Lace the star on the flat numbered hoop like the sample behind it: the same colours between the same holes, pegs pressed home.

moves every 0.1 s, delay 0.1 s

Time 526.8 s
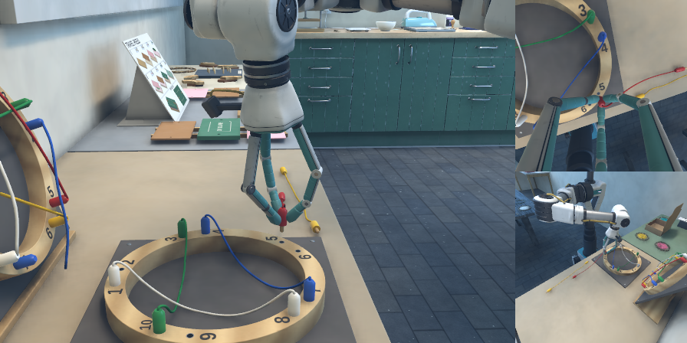C519 R509577421510598514568483571009t500490698i509505698m490506698e541494489

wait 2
R501502499501500499500
R500505499
R500508499501500498500
R500508499
R501506500
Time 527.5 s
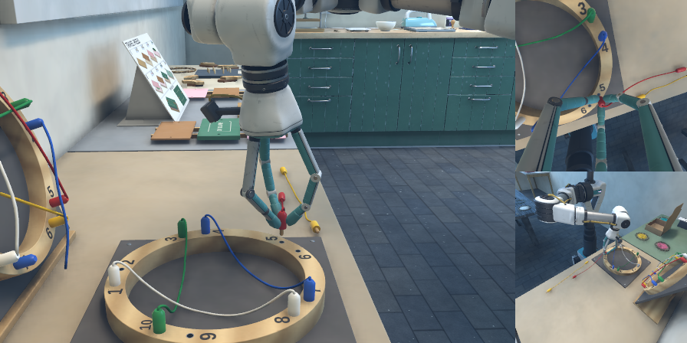C519 R509579421511598515568481571009t500490698i509505698m490506698e540494488

R501504500
R501504499
R501505499
R501506499
R501506500
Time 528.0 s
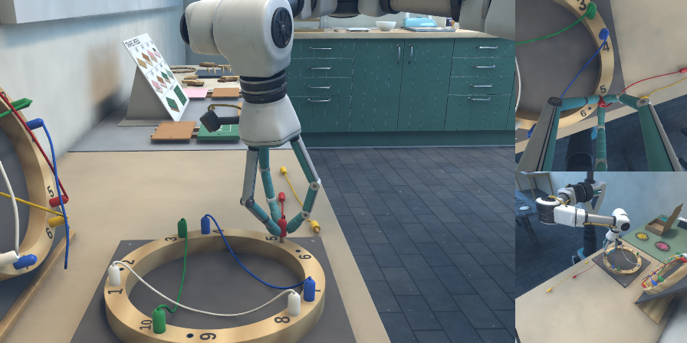C519 R509582421512598515567481571009t500490698i509505698m490506698e539496488

hold
hold
hold
hold
R501500499t500505499i491496497m509495497
R502498499499500501500t500501500i500500501m500500501
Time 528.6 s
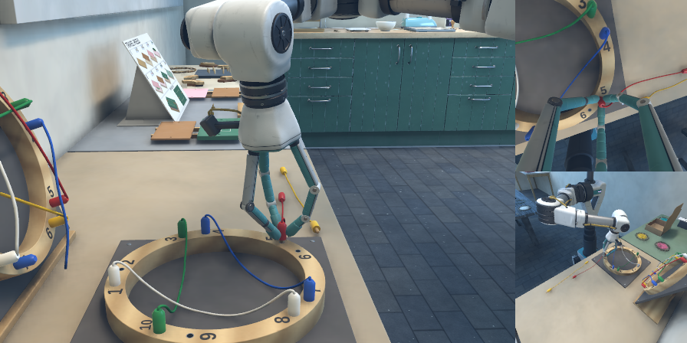C519 R509583421512598515568481571009t500490698i509505698m490506698e539496488

R503493500496500504500t500499500i501500500m499500500
R504487501492500507500
R504482502489500509500
R504482502489500509500
R503488501492500506500i499500500
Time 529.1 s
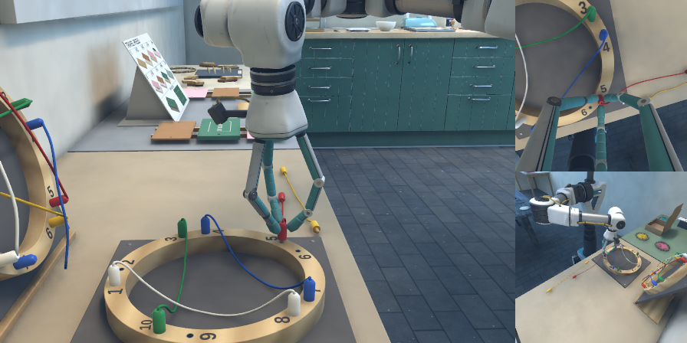C519 R509580421505600507569491572012t500488698i511506699m488507698e546496494

Rt500499501i502501501m500501501
Rt500498501i502502501m499501501
R500499499t500499501i499500501m500500501
Rt500503501i496498501m503498501
Ri496497500
